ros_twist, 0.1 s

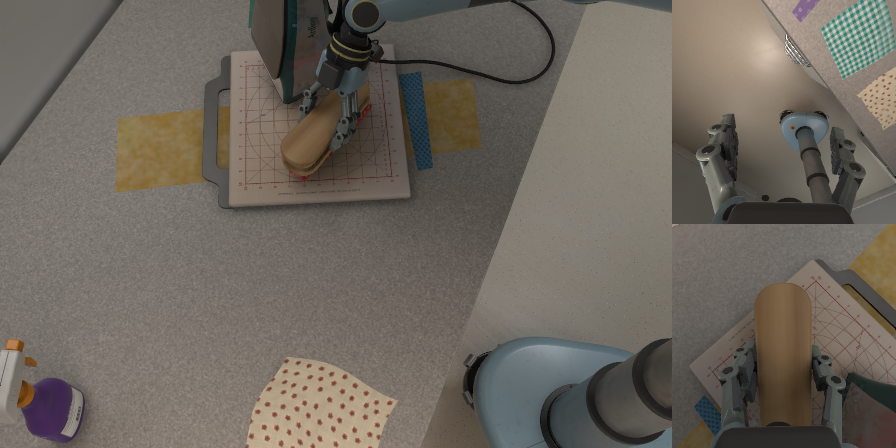R 436 -571 77, 43 28 -86, 53 -85 -1, 60. L 614 240 222, 0 0 -100, 0 -100 0, 104. Camera 632 27 1054, -15 -40 -91, -93 36 -1

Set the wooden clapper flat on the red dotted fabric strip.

right_twist: {linear: {x: -0.009, y: -0.008, z: -0.018}, angular: {x: 0.00, y: 0.00, z: 0.00}}
right_gripper: {position: 0.051}
left_twist: {linear: {x: 0.000, y: 0.000, z: 0.000}, angular: {x: 0.00, y: 0.00, z: 0.00}}
left_gripper: {position: 0.104}
